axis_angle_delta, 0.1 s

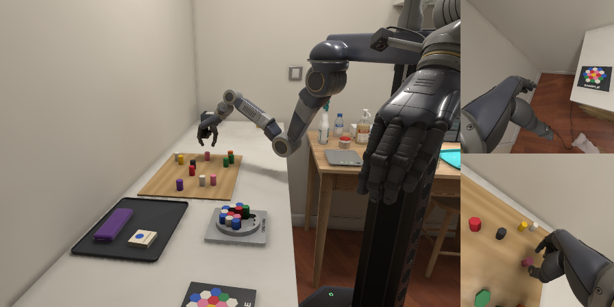R 232 -691 92, 1 0 -100, 64 -77 0, 19, tips 15 23 124, 15 71 125, 6 44 74, -10 40 66, -21 39 60. L 559 239 353, 0 0 -100, -100 0 0, 96, tips 15 12 123, 21 -106 124, 4 -106 125, -13 -107 122, -28 -104 102. Base. Camera 957 401 522, -58 -74 -34, -79 62 -1

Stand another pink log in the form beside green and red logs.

right position: -0.3 -0.8 -1.1; rotation: -0.48 0.14 -0.86 1.0; gripper: 1.9; thumb: 0.0 0.0 0.0; index: 0.0 0.0 0.0; middle: 0.0 0.0 0.0; little: -0.1 0.0 -0.1
left position: 0.0 0.0 0.0
base: 0.0 0.0 0.0
